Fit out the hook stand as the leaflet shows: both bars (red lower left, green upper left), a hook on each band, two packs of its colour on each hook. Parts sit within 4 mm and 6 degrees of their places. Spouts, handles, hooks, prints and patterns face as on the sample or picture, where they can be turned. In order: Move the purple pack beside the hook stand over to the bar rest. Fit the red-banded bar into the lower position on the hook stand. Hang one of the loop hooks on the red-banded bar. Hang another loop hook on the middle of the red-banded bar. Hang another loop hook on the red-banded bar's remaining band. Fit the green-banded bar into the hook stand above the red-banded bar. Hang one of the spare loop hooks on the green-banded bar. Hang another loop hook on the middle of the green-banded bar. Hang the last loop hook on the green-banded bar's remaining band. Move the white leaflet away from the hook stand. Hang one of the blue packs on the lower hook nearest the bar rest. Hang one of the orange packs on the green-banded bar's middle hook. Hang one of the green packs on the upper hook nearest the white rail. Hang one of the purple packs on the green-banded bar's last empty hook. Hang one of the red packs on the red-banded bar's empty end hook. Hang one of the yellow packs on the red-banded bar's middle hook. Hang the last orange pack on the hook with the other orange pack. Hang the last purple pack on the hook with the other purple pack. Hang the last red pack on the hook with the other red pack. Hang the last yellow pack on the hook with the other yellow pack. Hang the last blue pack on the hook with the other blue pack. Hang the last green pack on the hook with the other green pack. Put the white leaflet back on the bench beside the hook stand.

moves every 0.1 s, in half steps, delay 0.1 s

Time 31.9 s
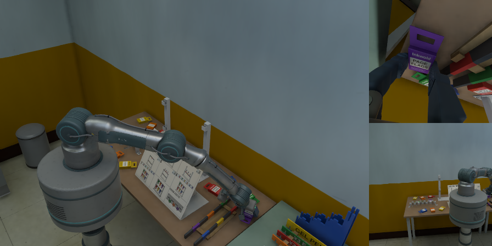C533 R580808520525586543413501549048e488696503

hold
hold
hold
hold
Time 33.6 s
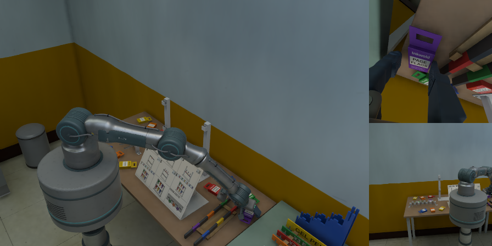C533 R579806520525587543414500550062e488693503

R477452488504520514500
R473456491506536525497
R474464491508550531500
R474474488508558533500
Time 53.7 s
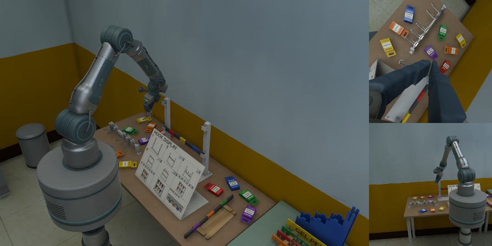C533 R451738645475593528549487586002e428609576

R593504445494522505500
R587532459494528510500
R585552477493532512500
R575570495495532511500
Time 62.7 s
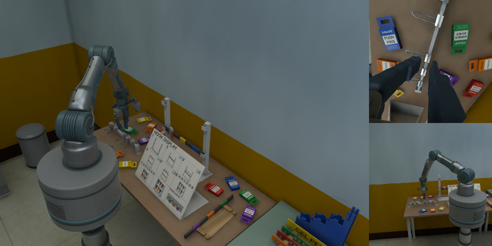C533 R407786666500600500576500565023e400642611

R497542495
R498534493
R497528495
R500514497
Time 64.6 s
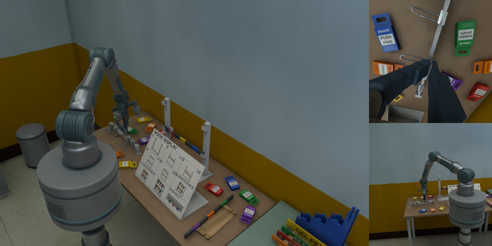C533 R407788665500600501576499565002e400645613

R563402473496488499500
R582398463494486497500
R591400456494486495500
R595404453494486494500
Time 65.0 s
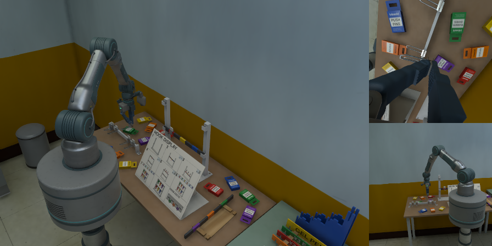C533 R420769659501600499570500572002e406630604

R596406452497486494500
R599410451497486494500
R602414446498488494500
R605420445498492494500
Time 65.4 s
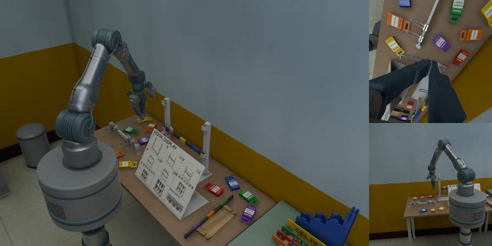C533 R440750650505600498562498578002e414617592

R608428440
R611446435500504497500
R613468431500510500500
R618496433501514502500
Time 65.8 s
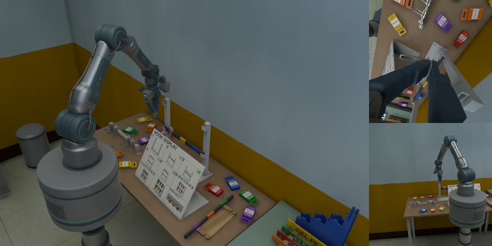C533 R463737637507600498562497578002e422608579

R619518437500516503500
R614542439501516504500
R605558439501516504500
R587570443501516504500
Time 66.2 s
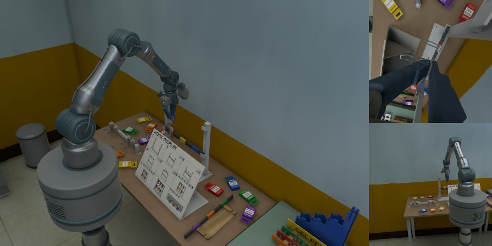C533 R487743624503600498570499571002e436612574

R570574454503512503500
R543564471501508501500
R519546485501504501500
R504522495501502498500
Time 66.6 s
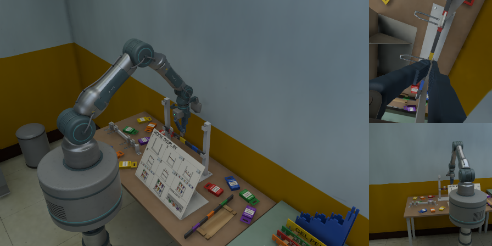C533 R501757616500600499576501565002e450623573

R498506499
hold
hold
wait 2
R494496500
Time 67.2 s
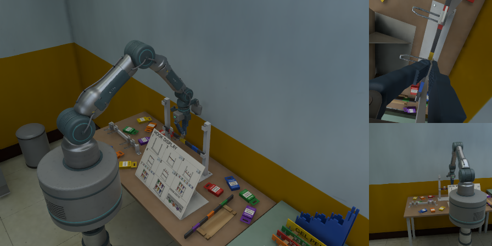C533 R501759616500600500576500565002e452625573

hold
R494498500
hold
hold
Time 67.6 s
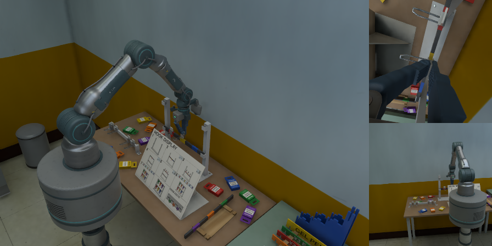C533 R501759616500600500576500565002e451625573

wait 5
R498500499503500497500
R498504499
R497504500
R497506500
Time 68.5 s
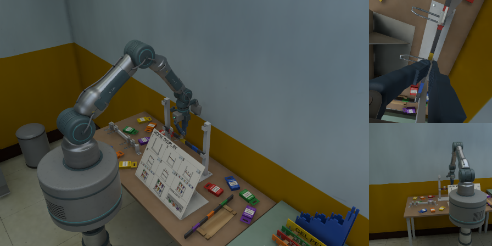C533 R501760616502600501576498565002e451625573

R497508500
R498508499
R498508499
R497508500
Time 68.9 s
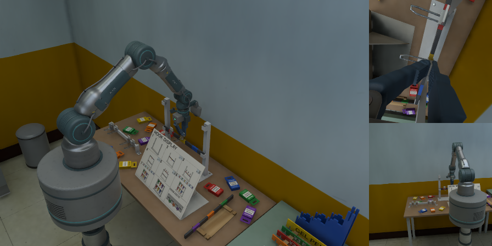C533 R501762616501600501576498565002e452626574

R496508499
R496508499
R497510497
R498510499
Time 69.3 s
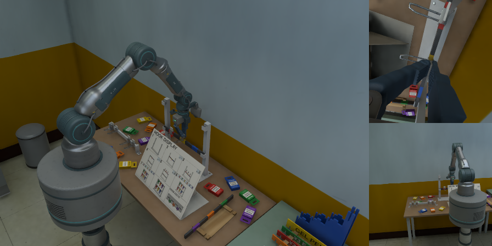C533 R501764616502600501576498565002e453628574

R498508499
R497508500
hold
R497496500
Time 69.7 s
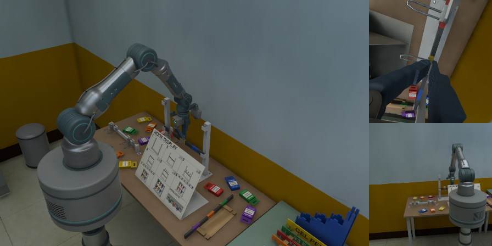C533 R501767616502600501576498565002e454629575

hold
hold
hold
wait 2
R497498497500500500510
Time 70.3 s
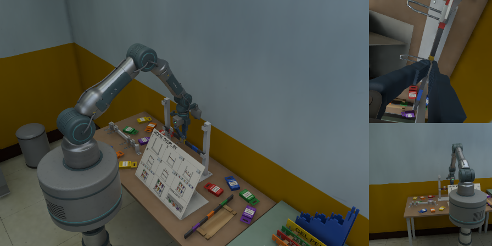C533 R501767616501600501576498565002e454629575

hold
hold
R497496500
hold
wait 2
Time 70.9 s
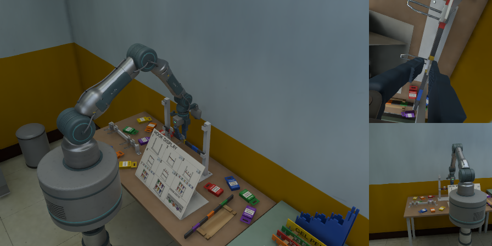C533 R501767616501600501576498565016e454629575

R498480499
R499460502
R495442503
R485434508498498499500
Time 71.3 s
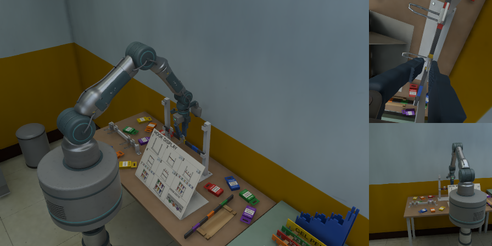C533 R501762617501600501576498565016e452627574

R463428519497496497500
R438426529494496498500
R416428538491494495500
R402432544493492493503
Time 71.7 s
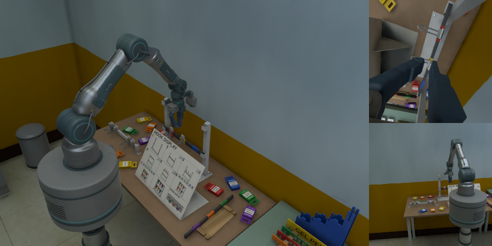C533 R492747621503600498574499567016e444618573

R393444549493490493500
R393456553493490493500
R392476557493490493500
R394496560496490493500
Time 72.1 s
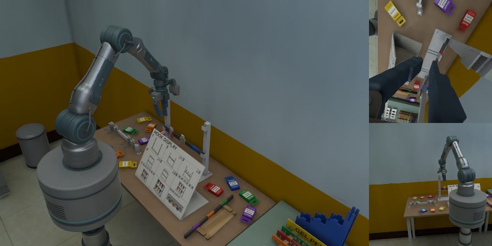C533 R471737632509599493570498572019e428609576

R397522557496492496500
R399544553494496497503
R401562546494502500500
R404572543494504500500
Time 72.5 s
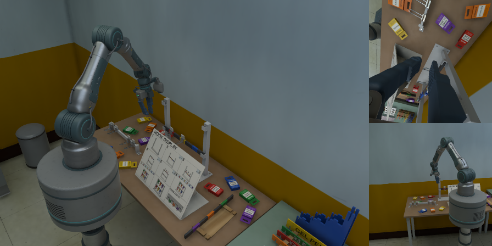C533 R449743644514599490566499575022e417611585

R407578538497508500500
R411582533497510500500
R414586529500510500500
R418590527500510500500
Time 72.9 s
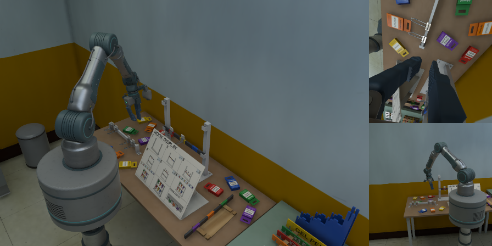C533 R430760652514598485571501571022e408623599

R428590522501510499500
R444584516501508499500
R465564506503506500500
R484542500
